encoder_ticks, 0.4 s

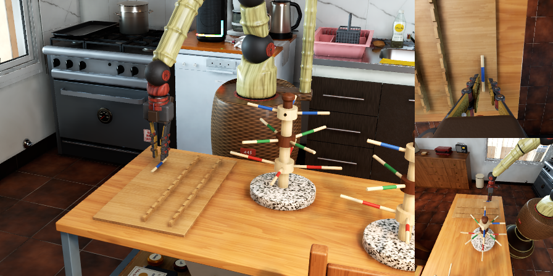R joints 28 14 40 90 0 36 -21, 511 -256 57, 0 -1 -100, -12 -99 1, 20. Torso joints 177. Base. Camera 2093 287 795, -90 -21 -38, -23 97 0
2367,2208,2499,3070,2045,2457,1807,20,177,0,0,2048

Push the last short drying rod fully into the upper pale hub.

2364,2212,2500,3068,2045,2454,1815,20,177,0,0,2048
